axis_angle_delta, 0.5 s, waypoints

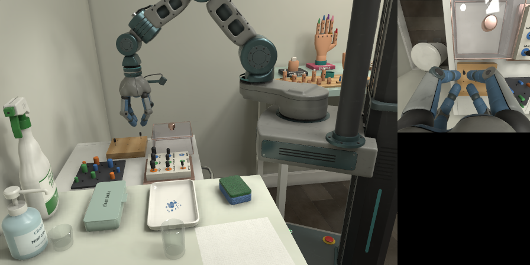R 597 89 95, 0 0 -100, 29 96 0, 25, tips 0 -22 157, 22 0 158, 0 22 157, -23 0 158. Base. Camera -20 951 485, 38 -84 -40, -92 -39 -4

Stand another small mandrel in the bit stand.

position: -0.1 0.0 -4.4; gripper: 1.4; thumb: 0.0 0.6 0.0; index: -0.7 0.0 0.0; middle: 0.0 -0.5 0.0; ring: 0.7 0.0 0.0
base: 0.0 0.0 0.0
